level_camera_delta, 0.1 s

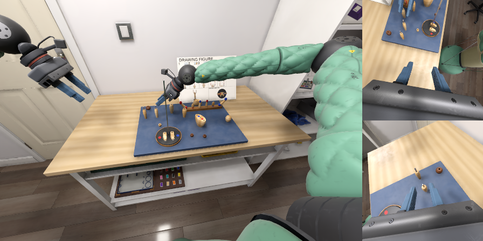R -115 355 576, -71 70 8, 11 0 99, 32. L -354 222 408, 50 86 8, 15 0 -99, 49. Camera 484, 0 65 76, 100 0 0

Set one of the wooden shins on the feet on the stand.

R495518501500500500500
